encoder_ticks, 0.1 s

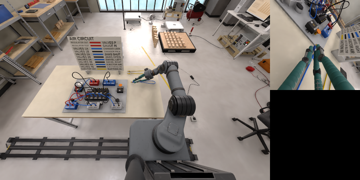R joints 28 -27 84 62 44 81 -76, 625 170 68, -7 86 -51, -4 50 86, 15. Torso joints 853. Base. Head 0 57. Camera 10 169 841, 54 0 -84, 0 -100 0
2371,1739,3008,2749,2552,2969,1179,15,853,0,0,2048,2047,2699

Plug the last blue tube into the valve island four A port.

2383,1723,2958,2791,2549,2972,1188,0,853,0,0,2048,2046,2699
